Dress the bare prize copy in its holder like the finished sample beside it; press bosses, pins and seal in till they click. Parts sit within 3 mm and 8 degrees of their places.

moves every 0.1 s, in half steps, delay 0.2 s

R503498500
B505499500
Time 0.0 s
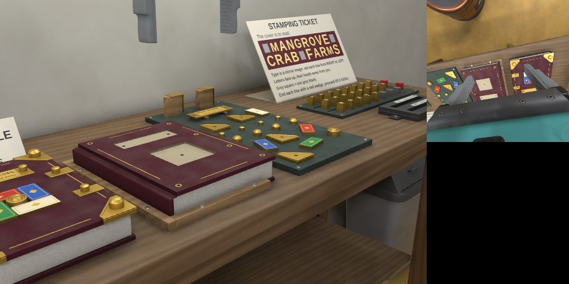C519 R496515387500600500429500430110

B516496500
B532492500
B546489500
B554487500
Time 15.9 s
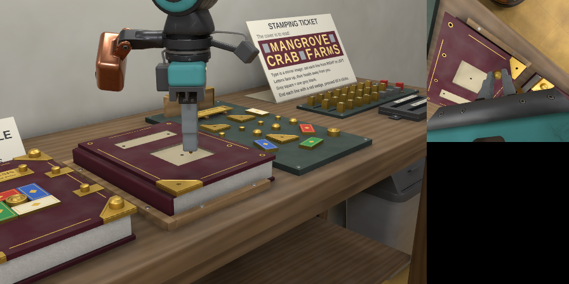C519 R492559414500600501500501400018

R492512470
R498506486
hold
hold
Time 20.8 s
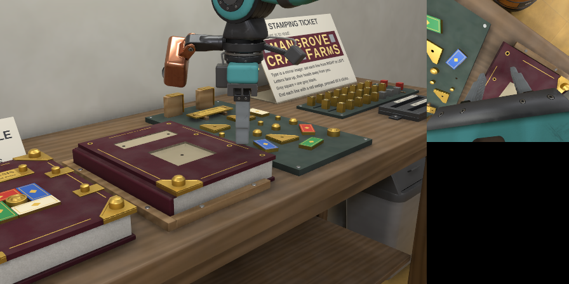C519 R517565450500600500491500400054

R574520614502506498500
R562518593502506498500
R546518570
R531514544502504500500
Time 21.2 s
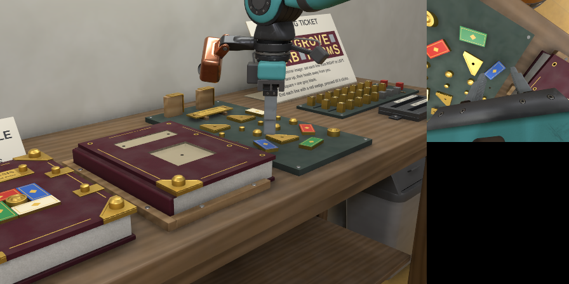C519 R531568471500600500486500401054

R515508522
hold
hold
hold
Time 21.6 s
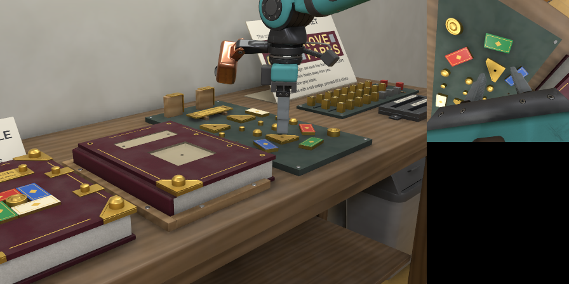C519 R535571479500600500484500401054

hold
hold
R500498498
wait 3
R500512498
R500526498
R500532498
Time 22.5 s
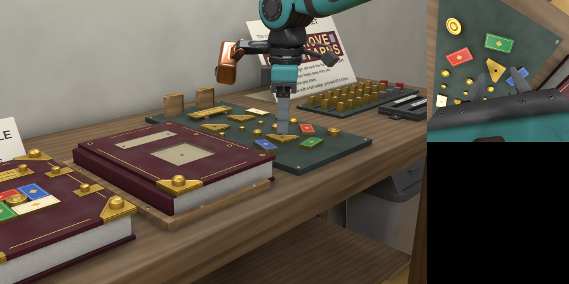C519 R535571479500600500484500401054

R502526500
hold
hold
hold
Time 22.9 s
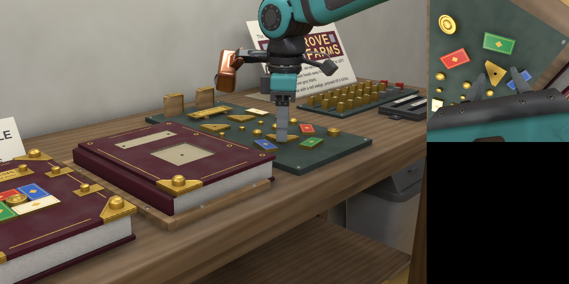C519 R535576479500600500484500401054

hold
R500498498500498500483
hold
hold
hold
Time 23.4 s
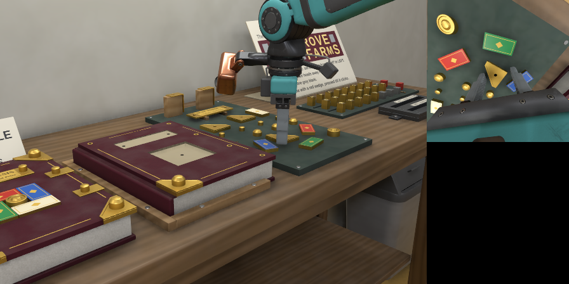C519 R535576479500600500485500401042

R502492498
R502482498
R501470492500492500500
R497464482500476500500
R491462463500456500500
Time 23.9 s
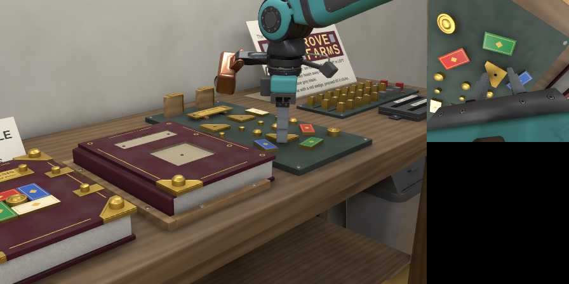C519 R535575479500600500485500401041

R484464443500436500500
R480466427500420500500
R478470416498410500500
R478474410498406500500
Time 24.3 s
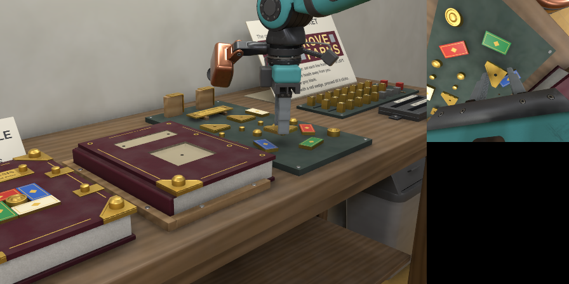C519 R533569472500600501513501401041

R476478407498404499500
R474482407497404501500
R474482407497404500500
R476488411499406501500
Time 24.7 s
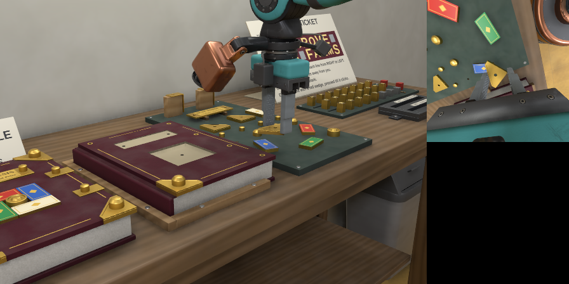C519 R529565457500600501564500424041

R480492417498408501500
R485498431498418501500
R487502449497432499500
R492504467500454500500
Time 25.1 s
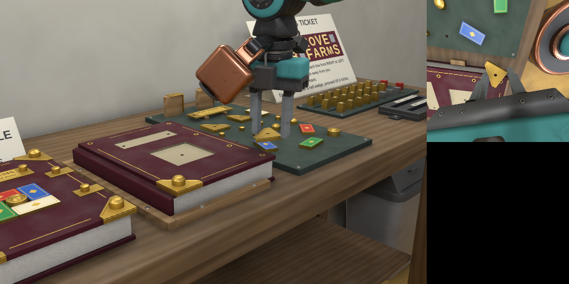C519 R525563442500600501595500470041

R498502484500476500500
hold
R502498498
hold
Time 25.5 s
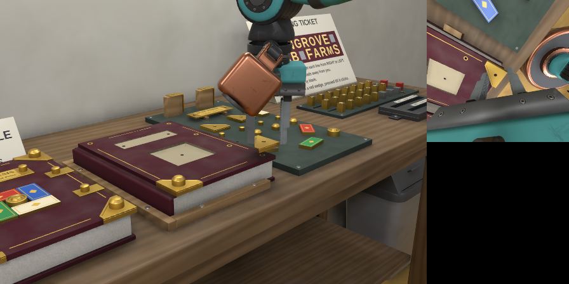C519 R523564437500600500600500496041

R500498498500500500500
R502504500
R502516500500498500500
R502524500
R500526498
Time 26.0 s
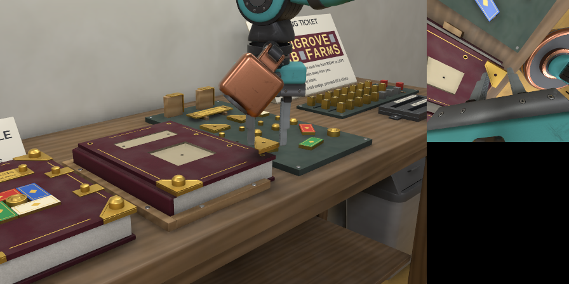C519 R523565437500600500600500497041

R498518498
R496510498
hold
R498500500
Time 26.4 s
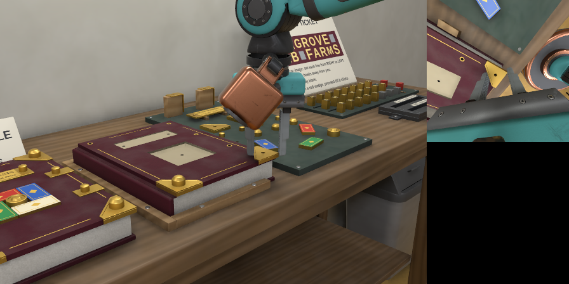C519 R523569437500600500600500497041

hold
hold
R500498498500500500510
R500498498500500500509
hold
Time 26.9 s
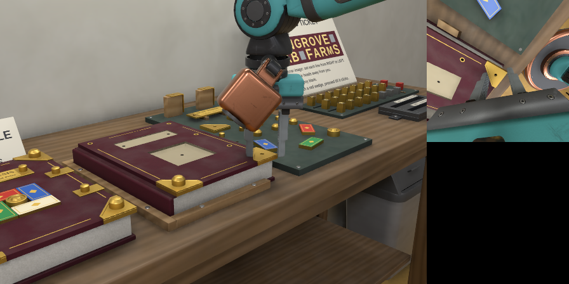C519 R523569437500600500600500497041

hold
R502492500
R502480500
R502472512
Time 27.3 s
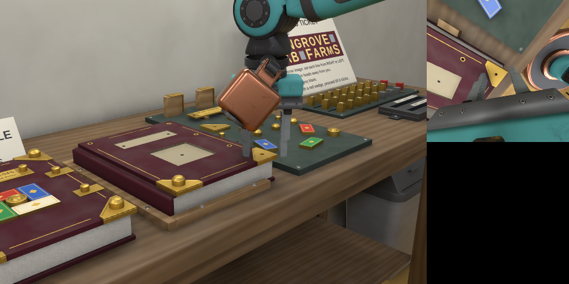C519 R522569437500600500600500497050

R503468532500504502500
R502476562500508502500
R503486592500512500500
R503496616500514500500
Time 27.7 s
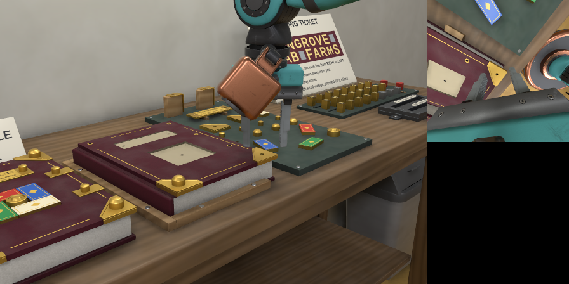C519 R523564441500600500600500495050

R505504628500516500500
R504510634500516500500
R504516634502516500500
R505518631502516500500
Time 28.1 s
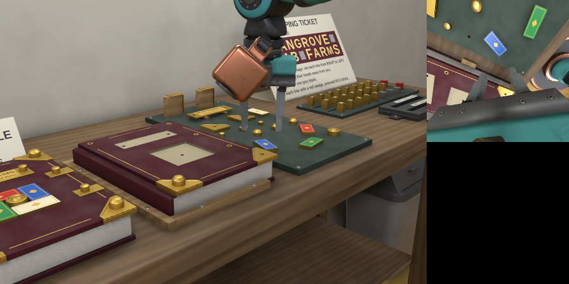C519 R523565462500600499599500486050

R506520619502516500500
R504520597502514500500
R503522571502512500500
R502516543502508500500
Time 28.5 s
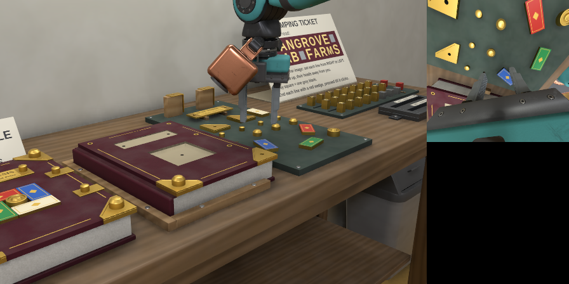C519 R523569483500600499597500477050

R501510520
hold
hold
hold
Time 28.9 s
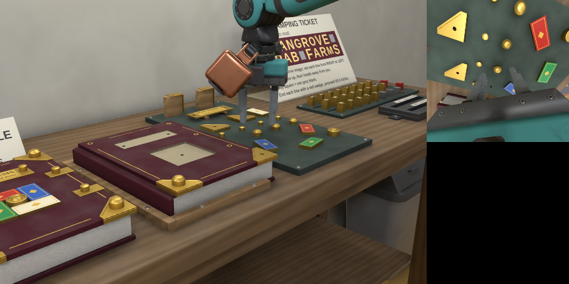C519 R523571489500600500596500474050

R502514499500500500482
R502528499
R502534499
R499526498
R501514498
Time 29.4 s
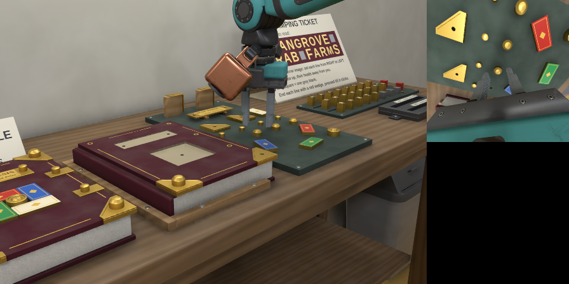C519 R523574489500600500596500474032

hold
hold
hold
R500498500500500500468
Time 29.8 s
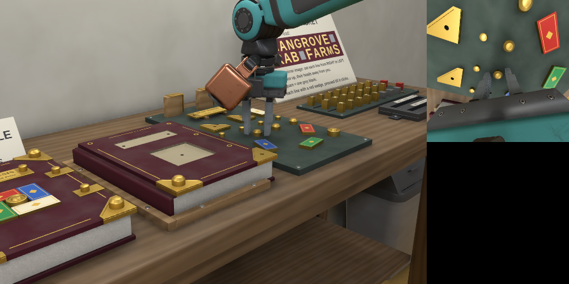C519 R523577489500600500596500474032

hold
hold
hold
R501496498
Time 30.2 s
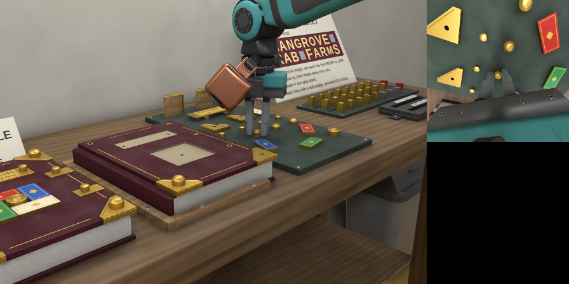C519 R523577489500600500596500474018

R501486498
R501474496
R500462479
R500456456
R498454424
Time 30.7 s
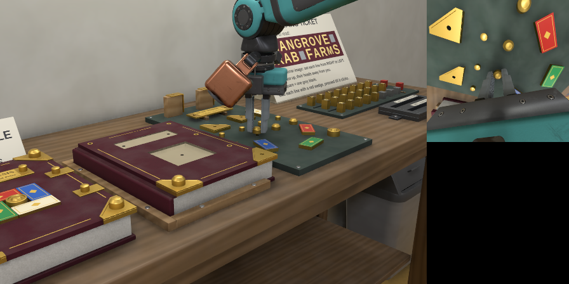C519 R523574488500600500596500474018

R497454399
R496458379
R497462368
R496468362
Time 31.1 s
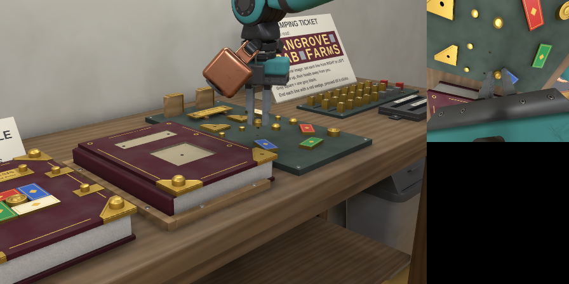C519 R523567473500600500596500474018

R498472362
R497478372
R499484387
R497492412
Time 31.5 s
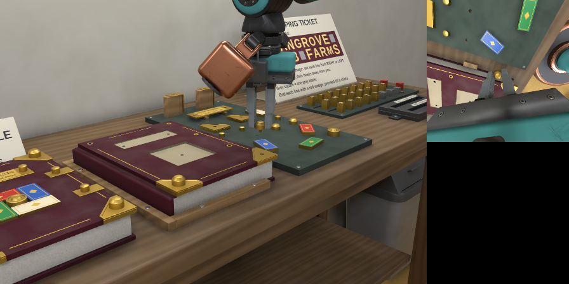C519 R522562450500600500597500474018

R499500434
R500502463
R502502483
hold
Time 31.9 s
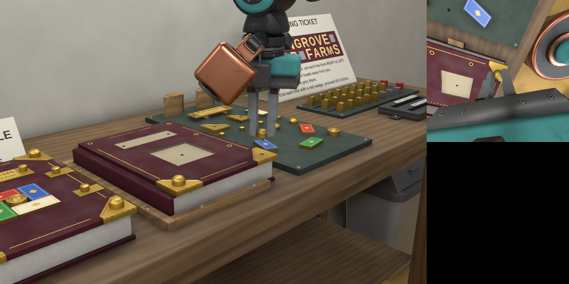C519 R521561437500600500596500474018

hold
R502510499
R502522499
R500528500
R500524500
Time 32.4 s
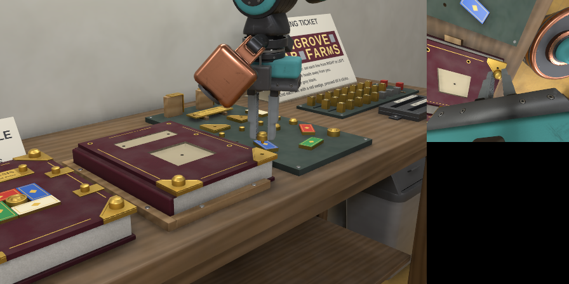C519 R522562437500600500596500474018

R501522498
R501522498
R502522499
R502522499
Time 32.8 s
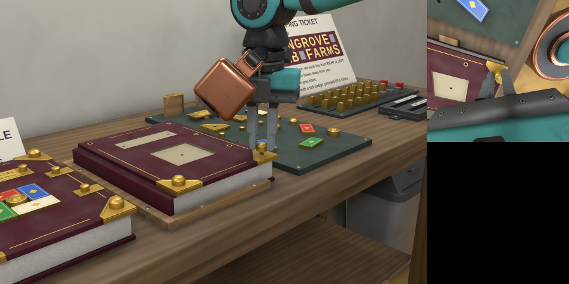C519 R521567437500600500596500474018

R501520498
R501518498500500500500
R501506498
R501496498
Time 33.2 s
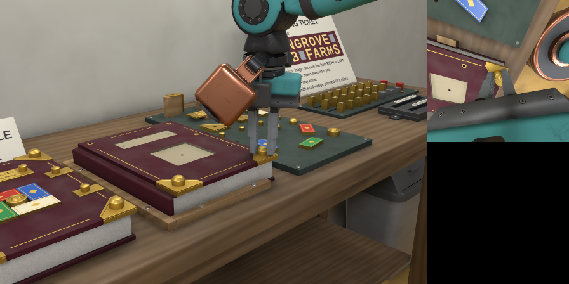C519 R521568437500600500596500474018

R501492498
hold
hold
hold
R501492498500500500536
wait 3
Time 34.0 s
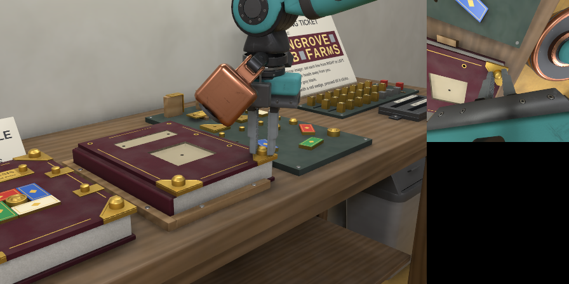C519 R521568437500600500596500474037

R500492500
R502480499
R497472511500506500500
R492470531500520500500
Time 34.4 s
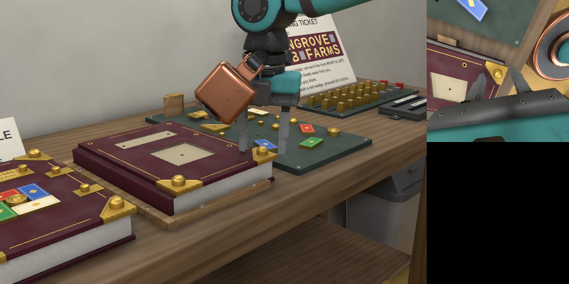C519 R521567436500600500596500474054

R482478561500536500500
R471488589500552500500
R464496608500564500500
R460504621500572500500
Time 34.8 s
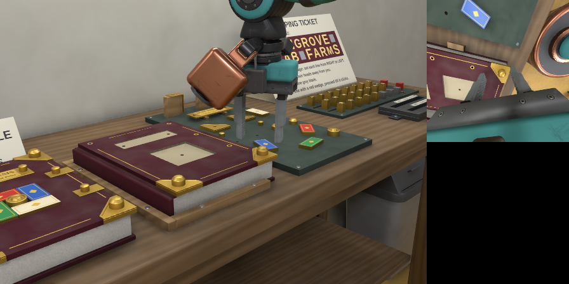C519 R519563443500600500592500461054

R460508626503576501500
R460512628503576500500
R458514628503576500500
R458518628502578501500
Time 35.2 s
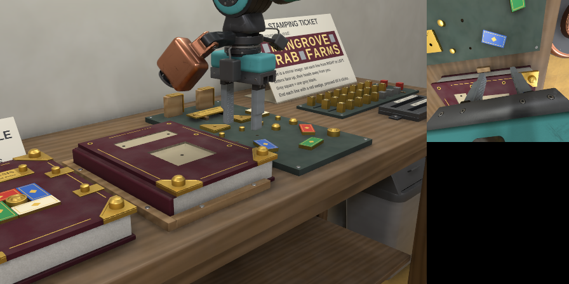C519 R512564464500600499567499426054

R459520623502576501500
R464522611502574501500
R471520592502564501500
R479520567502554500500
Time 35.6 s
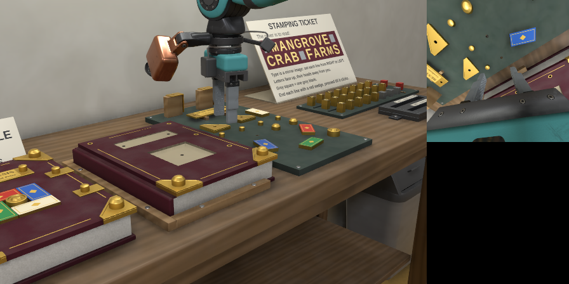C519 R505567486500600499527499404054

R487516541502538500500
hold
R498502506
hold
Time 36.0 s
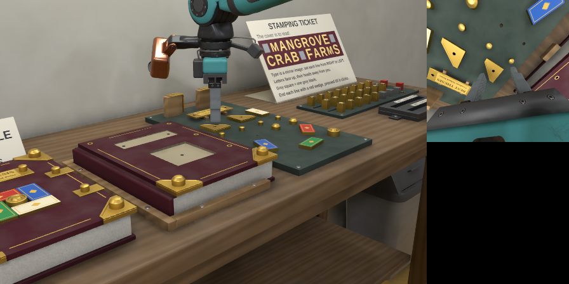C519 R501571497500600500496500400054

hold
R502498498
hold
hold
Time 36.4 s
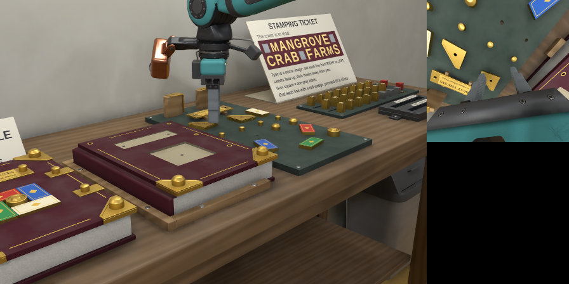C519 R501571498500600500495500400054

hold
R502498498
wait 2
R486494511500490500500
R473494523500480500500
R463496531500474500500
R466500528500472500500
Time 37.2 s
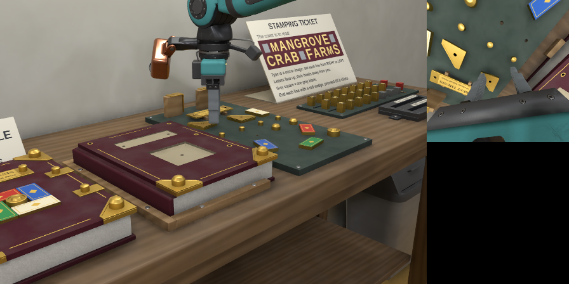C519 R500570498500600500498500400054

R479500517
R491498507500490500500
hold
hold
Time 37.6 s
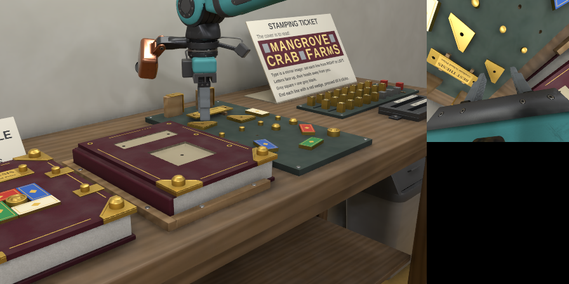C519 R495571503500600500512500401054

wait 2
R502512498
R502524498
R502530500
R500524500
